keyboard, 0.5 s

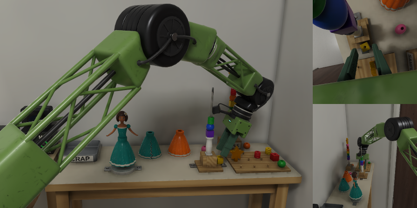R 223 428 909, -38 92 -3, -7 0 100, 38. Base. Camera 465, 0 27 96, 100 -1 0

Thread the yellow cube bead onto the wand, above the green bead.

> a5 f31 s1 x12
